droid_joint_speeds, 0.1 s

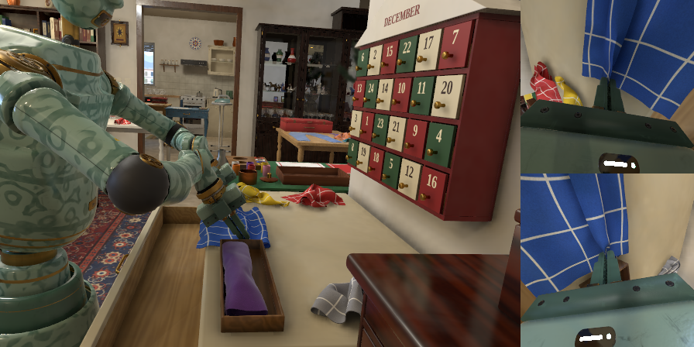R joints 75 33 -88 114 57 -100 25, 557 -108 772, 59 -1 -81, 81 0 59, 3. L joints 68 37 -80 118 55 -101 19, 547 127 775, 59 -2 -81, -81 1 -59, 3. Torso joints 224. Base. Camera 481 -964 1118, 12 97 -21, 99 -11 6

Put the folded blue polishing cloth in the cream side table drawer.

[0.00, 0.01, 0.00, 0.01, 0.00, 0.01, 0.00, 0.87, 0.00, 0.01, 0.00, 0.01, 0.00, 0.00, 0.00, 0.88, 0.000, 0.000, 0.000, 0.00]
